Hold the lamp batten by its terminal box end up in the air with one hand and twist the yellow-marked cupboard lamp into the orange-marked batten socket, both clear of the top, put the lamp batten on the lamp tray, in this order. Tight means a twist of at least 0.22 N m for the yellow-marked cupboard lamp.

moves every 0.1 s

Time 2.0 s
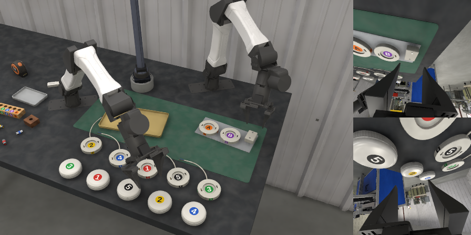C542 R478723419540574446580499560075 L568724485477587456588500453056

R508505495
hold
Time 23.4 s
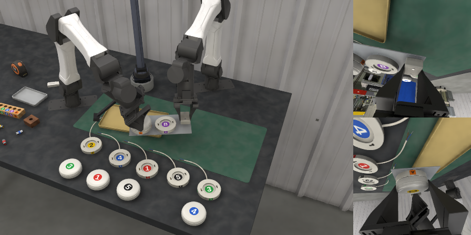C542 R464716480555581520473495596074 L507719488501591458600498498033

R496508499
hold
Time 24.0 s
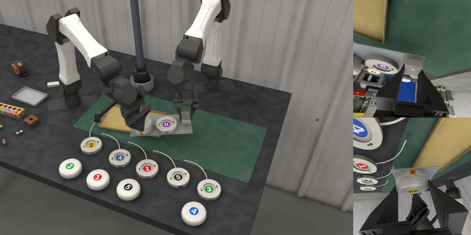C542 R465717481556580520474495596074 L508719488502591458600497498033

R495504500499511504500
R495503499499515505500
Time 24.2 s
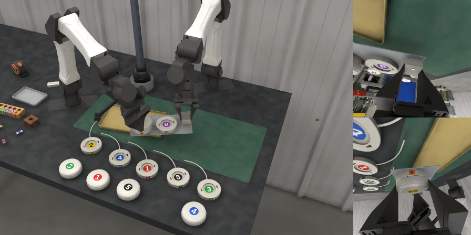C542 R465717481557581516480495598074 L508719488502591458600497497033

R495502498499518505500
R495502498499519504500
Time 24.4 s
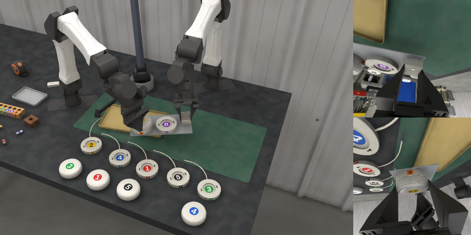C542 R465717481557582510490495599074 L507719488501591459600497497033

R496501499499519503500
R496501499499518503500
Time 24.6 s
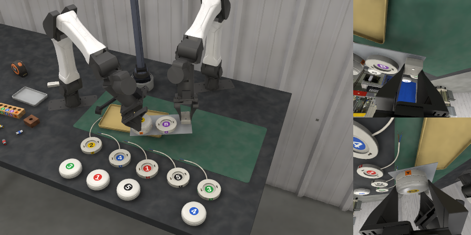C542 R465717481557582505498495600074 L507719488501591459600497497033

R496501499499513503500
hold
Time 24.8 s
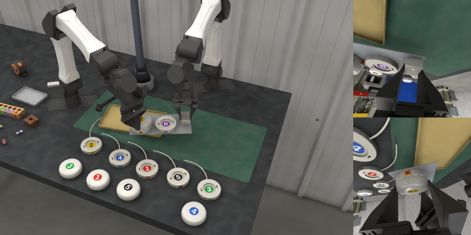C542 R464717482556583502504495600074 L507719488501591459600497495033

hold
hold
R499500495499503501500
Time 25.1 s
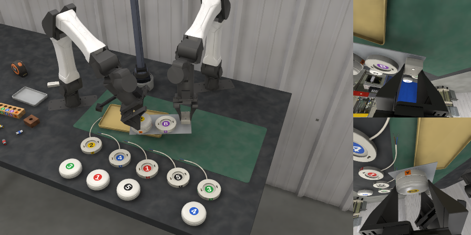C542 R464717482556583502504495600074 L507719488500591459600497495033

R498499494499501501510
R499499495499500501500
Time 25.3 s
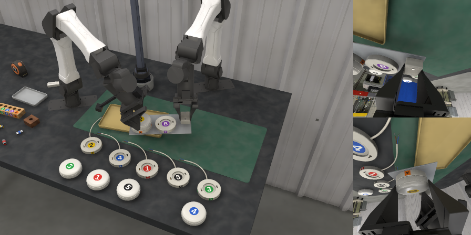C542 R464717481557582502503495600075 L507719488500591458600498496033

R498500496499501501500
R496500498499505501500
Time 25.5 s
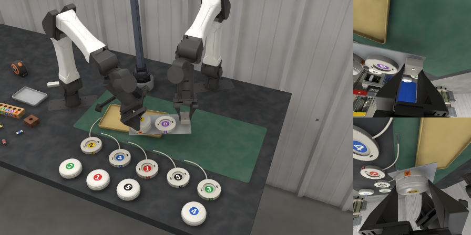C542 R464717481556583501504496600075 L507719488500591458600498497033

R494498499499508501500
R490494500500510501500
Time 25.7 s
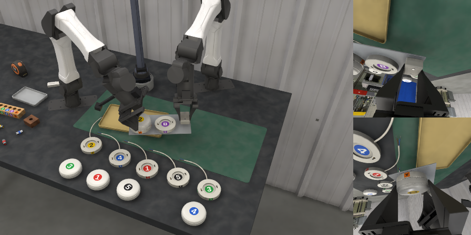C542 R463717481556583499508496600075 L507719488500591458600499497033

R487489501500509501500
R487480502
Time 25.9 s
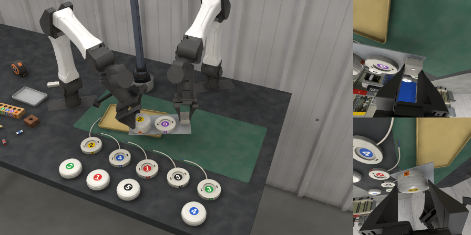C542 R460714481555583495515496599075 L507719488500591458600499497033

R488474502
R492479501
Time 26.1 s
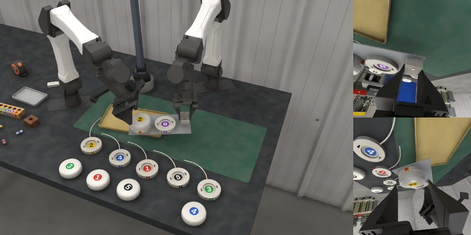C542 R459709481555583494516496599075 L507719488500591458600499498033

R496490501500501500500
hold
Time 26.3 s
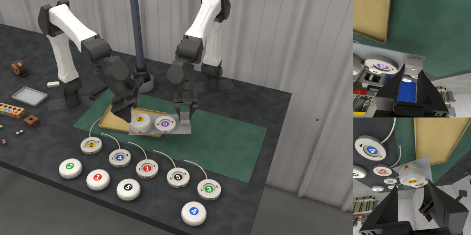C542 R458708481555583494516496599075 L507719488500591458600499498033

R499499500
R498498500 L491497494497499504500
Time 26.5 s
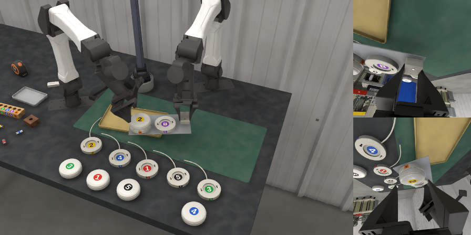C542 R458708481555583494516496599075 L506719488500591458600499498033

R491491498500503501500 L483499501497501504500
R483483496500506500500 L473501509497504504500
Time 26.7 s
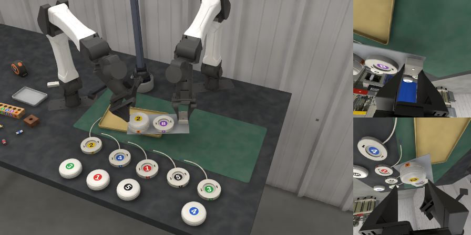C542 R456706481555583493518496598075 L504720489499591458600500496033

R472479494499510500500 L464503518497507504500
R464479493499513500500 L459504523497509504500
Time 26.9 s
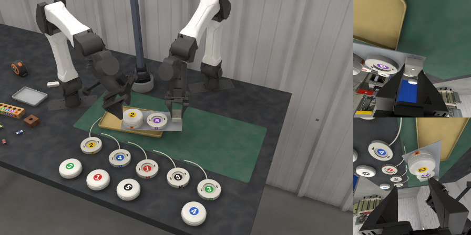C542 R451702480555583489525497597075 L498721493496591458600500490033

R457482492500515500500 L457506526497510504500
R452485491500516500500 L457508527497510503500
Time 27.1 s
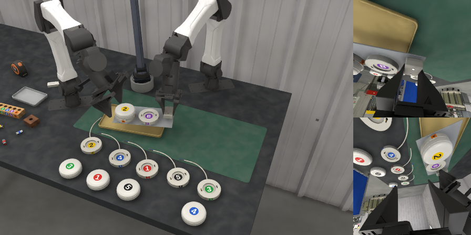C542 R443699478553583483534498594075 L491723499492590458598501483033

R450489491500516501500 L459510524497508503500
R452491492500516501500 L462511520498507503500
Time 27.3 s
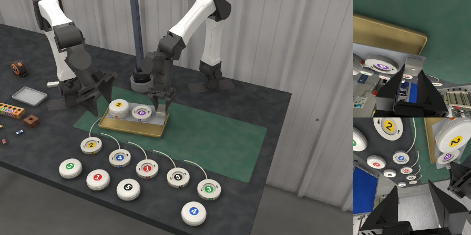C542 R436697476551583478542498591075 L486724503490590458598500478033

R461493494500513500500 L470510514498505503500
R471495495500509500500 L477508509498503503500
